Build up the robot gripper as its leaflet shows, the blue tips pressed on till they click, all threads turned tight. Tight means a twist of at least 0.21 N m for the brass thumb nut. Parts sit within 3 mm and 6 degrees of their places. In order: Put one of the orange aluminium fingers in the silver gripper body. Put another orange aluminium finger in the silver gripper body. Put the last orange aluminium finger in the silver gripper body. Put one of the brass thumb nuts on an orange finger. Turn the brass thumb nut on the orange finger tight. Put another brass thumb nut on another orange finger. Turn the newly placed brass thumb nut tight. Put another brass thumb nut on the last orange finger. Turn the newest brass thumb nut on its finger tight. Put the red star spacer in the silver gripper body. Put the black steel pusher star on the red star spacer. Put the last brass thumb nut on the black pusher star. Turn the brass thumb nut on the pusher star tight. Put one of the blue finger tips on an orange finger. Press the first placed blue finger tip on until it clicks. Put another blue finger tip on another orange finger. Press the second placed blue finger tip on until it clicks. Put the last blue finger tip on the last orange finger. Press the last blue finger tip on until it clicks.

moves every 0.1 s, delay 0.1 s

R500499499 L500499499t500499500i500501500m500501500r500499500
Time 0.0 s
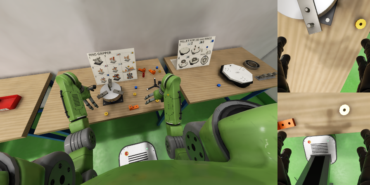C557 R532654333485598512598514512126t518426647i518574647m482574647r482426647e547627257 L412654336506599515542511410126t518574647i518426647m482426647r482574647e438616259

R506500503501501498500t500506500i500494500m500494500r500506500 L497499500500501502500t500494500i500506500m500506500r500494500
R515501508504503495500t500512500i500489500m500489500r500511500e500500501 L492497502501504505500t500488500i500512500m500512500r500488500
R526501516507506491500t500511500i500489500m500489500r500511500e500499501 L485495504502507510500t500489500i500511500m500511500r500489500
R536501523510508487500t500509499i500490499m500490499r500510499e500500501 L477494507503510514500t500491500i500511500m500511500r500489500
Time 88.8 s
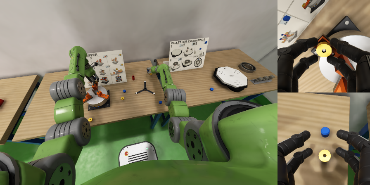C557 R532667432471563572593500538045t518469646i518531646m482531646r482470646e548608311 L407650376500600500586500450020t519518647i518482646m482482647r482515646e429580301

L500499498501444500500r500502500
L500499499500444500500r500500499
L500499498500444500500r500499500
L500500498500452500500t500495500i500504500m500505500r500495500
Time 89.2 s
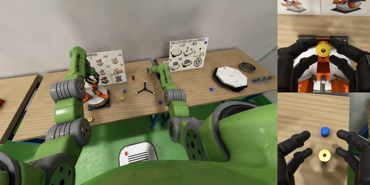C557 R532667432471563572593500538045t518469646i518531646m482531646r482470646e548608312 L407650376500600500595500530020t519518647i518482646m482482647r482518646e429581302

L500503498500467500500r500496500
L500502498500481500500t500495500i500504500m500505500r500495500
L501501498t500499500i500501500r500499500
L501500498t500493497i500509497m500510496r500491497
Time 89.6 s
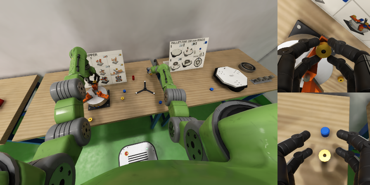C557 R532667432471563572593500538045t518469646i518531646m482531646r482470646e548608311 L407651376500600500567500574011t519513647i518486646m482486647r482514646e429581302

Lt500489495i500515494m500515493r500485494
Lt500494498i500509497m500509497r500491497
Re500498503 L500499499501512500500t499495498i500509496m500507497r500493497e500512501
L500498499501534500500i500507497m500505498r500494498
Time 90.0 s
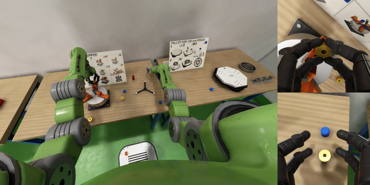C557 R532667432471563572593500538045t518469646i518531646m482531646r482470646e548608311 L407651376500600500566500575003t519508645i518490645m482493644r482508645e429581302

L500498498500550501500t499497499i500506498m500505498r500495498
L500499499500555501500
L501499499500555500500m500504498r500495498
L501499498500554500500
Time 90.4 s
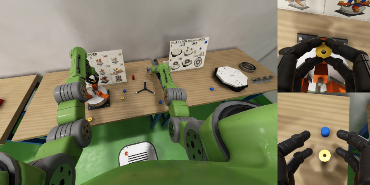C557 R532666432471563572593500538045t518469646i518531646m482531646r482470646e548607312 L407651376500600500598500521003t519509645i518489645m482492645r482509645e429586301

L501499498500554500500t500497499i500505498m500503499r500496499
L501499499500555500500t500498499i500504498m500502499r500498499
L501499499500555500500t500499500i500503499m500502500
L501499498500555500500i500502500m500501500r500499500
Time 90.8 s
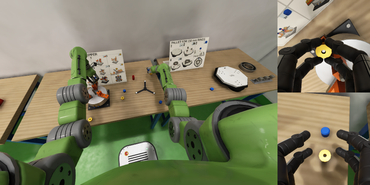C557 R532666432471563572593500538045t518469646i518531646m482531646r482470646e548607312 L407650376500600500588500453003t519509645i518489646m482492645r482509645e429589301

L501499498500555500500t499499500
L501499498501555500500t499500500i500501500m500499500r500499500
L501499498500555500500r500500499
L501499498500555500500r500501500
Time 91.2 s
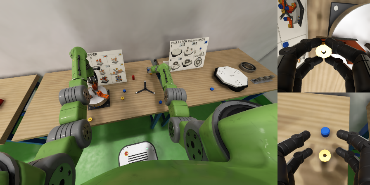C557 R532666432471563572593500538045t518469646i518531646m482531646r482470646e548607312 L407650376500600501515501401005t519509646i518489646m482491645r482510646e429593301

L501499499500555500500i500500499
L501499498500555500500m500499501
L501499498500555500500t500501500
L501499498500554500500
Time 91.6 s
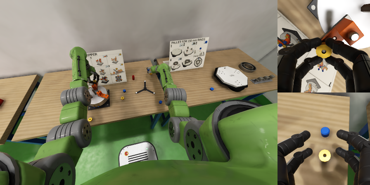C557 R532666432471563572593500538045t518469646i518531646m482531646r482470646e548607311 L407650376500600500438500422006t519510646i518488646m482491646r482511646e429595301

L501499498500554500500t500499500i500501500r500499500
L501499498500555500500t500498499i500503500m500502499r500497499
L501499498500555501500t500497499i500504499m500503498r500496498
L500499498501555501500i500503499m500502499r500497499
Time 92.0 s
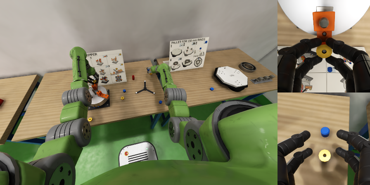C557 R532666432471563572593500538045t518469646i518531646m482531646r482470646e548607311 L407650376501600500400501491006t519510646i518489646m482490646r482512646e429597302

L500499498501555500500t499499500i500501500
L500499498500555500500m500501500r500498500
L500499498500555500500t499500500m500501500r500499500
L501499498500555500500i500499500m500500499
